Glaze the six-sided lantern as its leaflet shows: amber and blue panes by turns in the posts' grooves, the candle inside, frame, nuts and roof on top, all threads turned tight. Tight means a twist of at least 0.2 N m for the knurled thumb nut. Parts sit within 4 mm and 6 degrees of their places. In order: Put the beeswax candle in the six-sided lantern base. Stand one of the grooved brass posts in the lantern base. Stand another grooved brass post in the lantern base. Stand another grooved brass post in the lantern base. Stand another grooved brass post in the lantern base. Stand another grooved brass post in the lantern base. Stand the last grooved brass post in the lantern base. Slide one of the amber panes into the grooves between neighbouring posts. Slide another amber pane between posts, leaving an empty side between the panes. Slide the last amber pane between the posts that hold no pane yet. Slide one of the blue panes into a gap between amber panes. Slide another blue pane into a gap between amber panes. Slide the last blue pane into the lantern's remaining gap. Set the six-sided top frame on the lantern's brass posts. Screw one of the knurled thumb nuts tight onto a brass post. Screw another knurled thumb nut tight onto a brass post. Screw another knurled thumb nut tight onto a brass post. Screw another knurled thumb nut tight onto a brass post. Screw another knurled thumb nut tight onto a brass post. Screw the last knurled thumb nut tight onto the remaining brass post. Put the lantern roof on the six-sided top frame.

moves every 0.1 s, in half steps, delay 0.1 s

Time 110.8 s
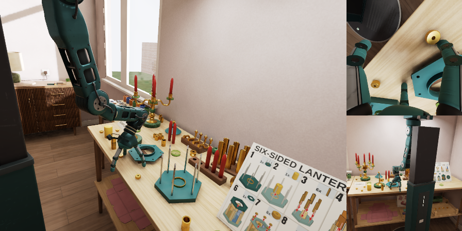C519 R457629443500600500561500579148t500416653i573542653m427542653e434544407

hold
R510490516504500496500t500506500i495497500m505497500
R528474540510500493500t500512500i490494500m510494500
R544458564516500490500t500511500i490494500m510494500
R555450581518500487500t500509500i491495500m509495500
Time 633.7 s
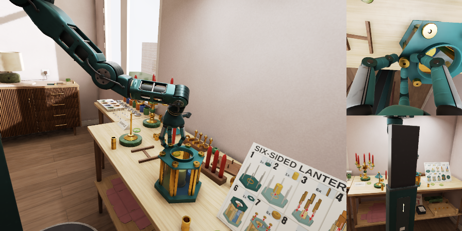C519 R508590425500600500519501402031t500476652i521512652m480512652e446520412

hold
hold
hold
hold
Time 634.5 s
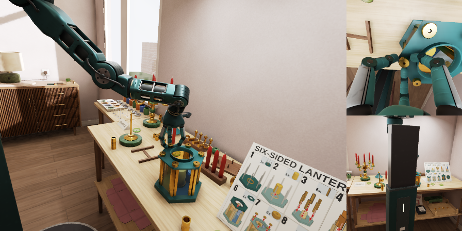C519 R508590425500600500519500402031t500476652i521512652m479512652e446520412

hold
hold
R498500499500502500500t500504500i495497500m504498500
Rt500510500i491495500m509495500
R498498499500504500500t500511500i490494500m510494500
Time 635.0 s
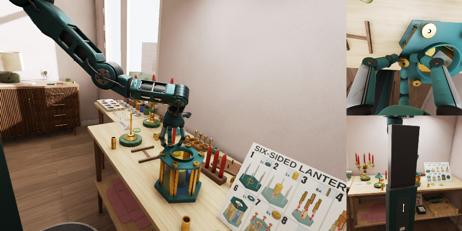C519 R508590425500600500518500402023t500480652i517510653m482510652e446521412

R500498500500510500500t500501500i497499499m502499499
R500500500500540500500t500509494i487493491m513493491
R500502500500574500500t500519488i476486482m524486482
R500500500500594500500t500523485i473484478m529483478
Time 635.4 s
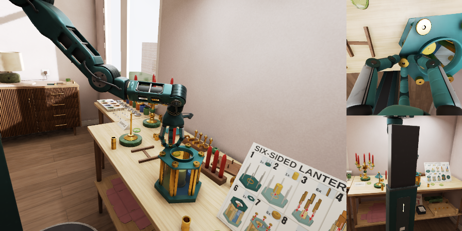C519 R508590425500600500489500401016t500483651i513507651m485509651e440526412

R499498502500600500500t500521488i475486482m527484481
R497496500501602498500t500520489i475486482m527484481
R500496500500594497500i474485481
R500498503501560498500t500521488
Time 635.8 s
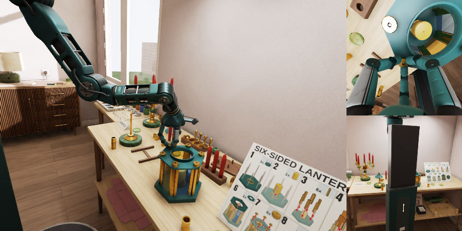C519 R508590424500600500427500432013t500484651i511506650m486508651e429534415

R499498504500524500500i476486482m527484480
hold
hold
Rt500518491i482489488m522487486
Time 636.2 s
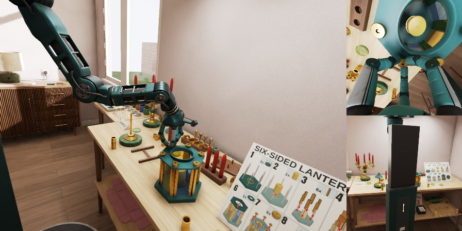C519 R508590424500600500420500440015t500483651i511506650m485509651e428535415

R501498506500492500500t500507497i493496496m508495496
R501496506500458500500t500500499i500500499m501500500
R499494504500422500500t500500499i500500499m500500499
R499494504500404500500t500499499i500500499m500500499
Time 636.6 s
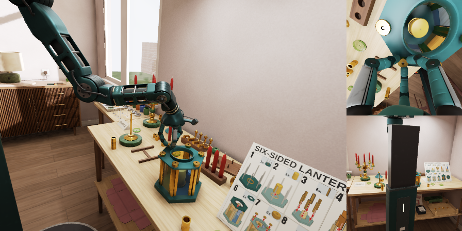C519 R508589424500600500441500419021t500479652i514508651m483510652e431533414

R500498503500400500500t500499499i500500499m499500499
R500504503502398501500t500497500i501500499m498501500
R500506500502406501500
R499504502502442501500t500499500i500500499m498501500
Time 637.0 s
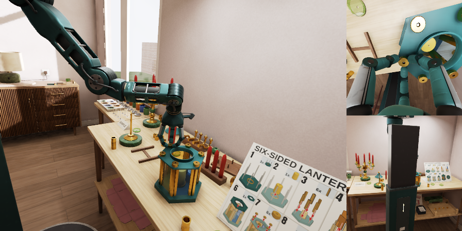C519 R508590425500600500509500400025t500477651i516509651m481511652e444523412

R499500502502478501500
R499500502499496502500t500501500
hold
R500498500
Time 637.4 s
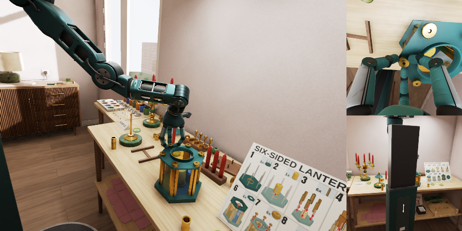C519 R508590425500600500519500402026t500478651i517510650m480511652e446520412

hold
Ri498499499
Rt500503501i504502502m503498501
R498500499500502500500t500508501m508495501
Rt500510501m509495501
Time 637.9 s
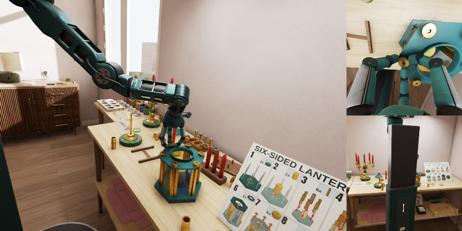C519 R508590425500600500519500402025t500480652i518510651m481511652e446520412

R500500500500504500500t500503498i495497498m505497497
R501500498500524500500t500512492i482490491m516491488
R503502497498560499500t500520486i472484482m526485479
R501500498498586499500i476486485m525485482
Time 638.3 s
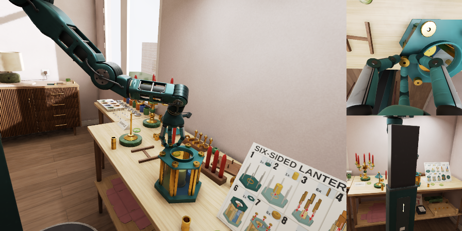C519 R507590425499600500505500400019t500482652i516509650m485509651e442525412

R501498498500598497500t500521488m524486483
R500498500501602498500t500522487i478487485m524486482
R497498503501602498500t500522487i481489487m525485482
R499498504501580498500t500523487m525484482
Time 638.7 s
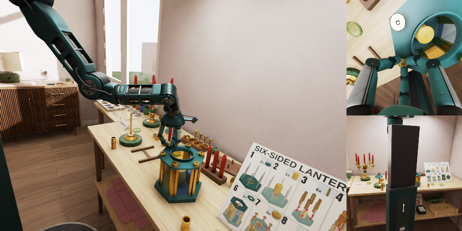C519 R507590424499600500439500421014t500482651i511506648m487508650e430534414

R503498503500542497500i480487487m524484483
Ri477486484m523485483
Ri475485483m522485483
Rt500523487i475484482m522484483
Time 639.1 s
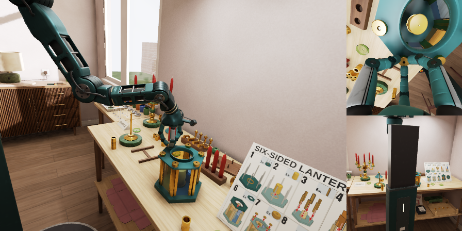C519 R507590425500600501420500440016t500482651i515509650m487507650e427536415

Rt500512495i486491493m512491493
Rt500501500i499500500m501500500
Rt500500499i501500500m500500499
Rt500500499i501501500m500500499
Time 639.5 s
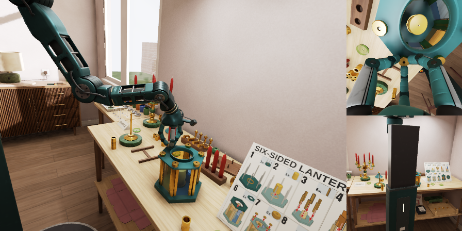C519 R507590425500600501420501440020t500480652i516509651m485509651e427536415

Rt500499499i502501500m500500499
Rt500498499m500500499
Rt500497500i503501500m500500499
Rt500498500m500500499
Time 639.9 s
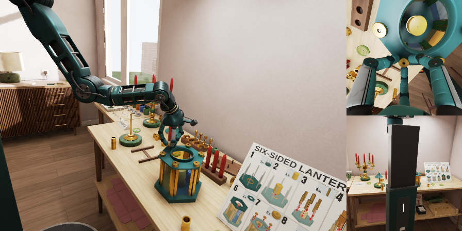C519 R508590425500600501420501440025t500478651i518510651m483510651e427535415

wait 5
Rm501499499
R499500502
hold
hold
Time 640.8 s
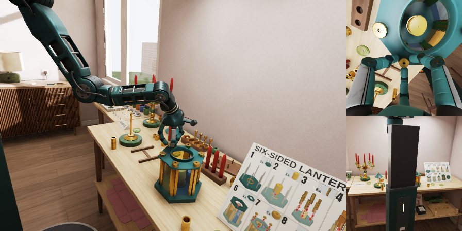C519 R508590425500600500420501440027t500477651i519511651m482510650e427536416

Rm501499500
hold
Rt500501500i499499500m502499500
R498500499499498502500
R500500500499492502500m502499500
R500496500500464500500
R500492500500434500500
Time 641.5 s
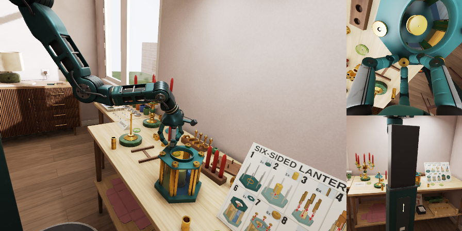C519 R507590425500600500423500436025t500478651i518511651m484509650e429535415

R501496498500416500500
R503500500502412501500
R503504500502412501500
R502506501500418500500m499500500
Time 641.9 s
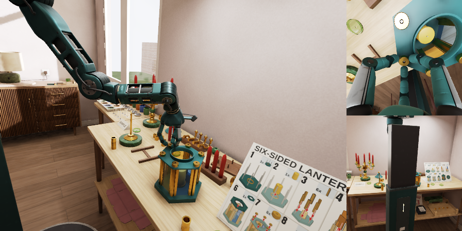C519 R507589425500600500474500404024t500478651i518510651m484509650e439528412

R500504500500448500500
R500502500502480501500t500499500i501501500m498501500
Rm498501500
Rt500499501i502501501m498501501
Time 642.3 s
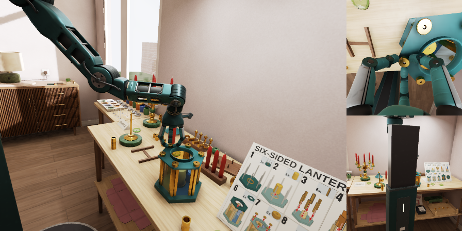C519 R508590425500600500505500400026t500477651i518511651m482510651e443523412

Rt500500501i500500501m499501502
Rt500506501i495497502m504498502
R498502499499504502500t500511501i492495501m509495501
Rt500506500i496498500m505497500
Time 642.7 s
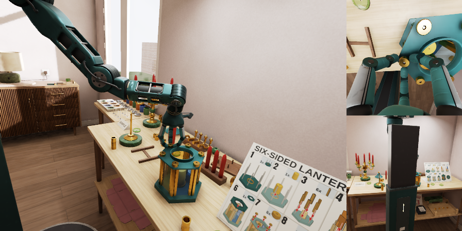C519 R508590425500600500505500400023t500480652i517510653m482510653e443523412

R500500500498508499500t500506496i491495494m509495494
R500502500498536499500t500515490i480488485m521488485
R500502500500566500500t500523485i470483477m530483477
R500500500501582498500i473484480m527484480
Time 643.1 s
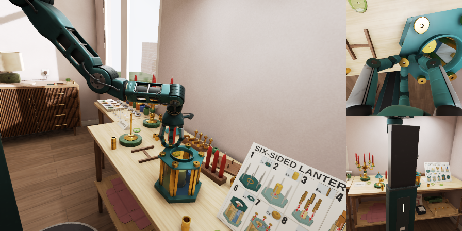C519 R507590425499600499486499401015t500484651i514508651m486508651e438528413

R500498500500588497500t500516492i480488488m519489488
R499498502500588500500t500518491m520488487
R499498504500582500500t500522488i480488486m524486484
R501500506500554497500t500526485i476486483m527484481
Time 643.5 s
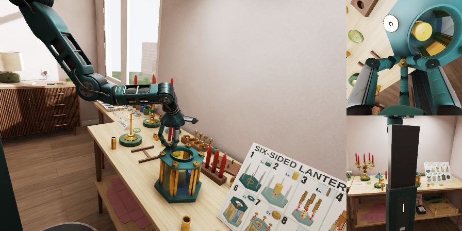C519 R507590424499600500431500428016t500481652i513507651m486508651e429535415

R503500503i474484481m526484481
R503500500500504500500i473483480m526484481
Rt500525486i472483480
Rt500519490i479487486m520488487
